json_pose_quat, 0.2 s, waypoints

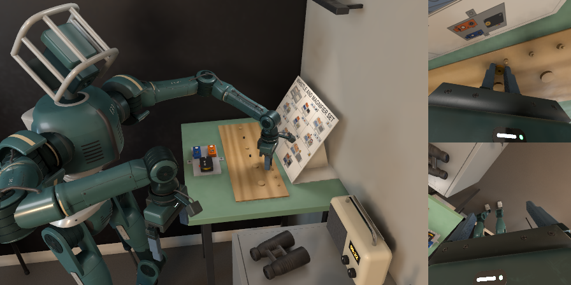R 495 -223 260, 0 0 -100, 0 -100 0, 110. L 518 447 22, 0 0 -100, 4 -100 0, 20. Base. Camera 871 -718 904, -38 75 -54, 90 43 -4
{"right": {"position": [0.495, -0.223, 0.260], "rotation": [0.000, -1.000, 0.000, 0.000], "gripper": 0.110}, "left": {"position": [0.518, 0.447, 0.022], "rotation": [0.002, -1.000, -0.019, 0.001], "gripper": 0.020}, "base": [0.000, 0.000, 0.000]}

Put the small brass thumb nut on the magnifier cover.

{"left": {"position": [0.516, 0.447, 0.039], "rotation": [0.002, -1.000, -0.023, 0.001], "gripper": 0.017}}
